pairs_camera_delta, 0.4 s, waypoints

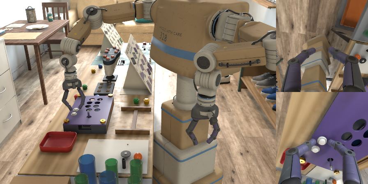R -312 74 1440, 8 95 29, 89 -20 42, 30, tips 0 -24 146, 0 23 147. L 225 169 1008, 2 91 42, -98 9 -15, 32, tips 0 24 146, 0 -24 147. Base. Camera 749, -2 -90 -43

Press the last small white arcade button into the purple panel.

R: position x=+0 y=-11 z=-6 grip=+3 thumb thumb_x=+0 thumb_y=-1 thumb_z=+0 index index_x=+0 index_y=+2 index_z=-1 | L: position x=+0 y=+0 z=+0 rotation rx=-0.1 ry=+0.0 rz=+0.0 grip=+1 index index_x=+0 index_y=+0 index_z=+0 | base forward=+0 left=+0 turn_left=+0.0
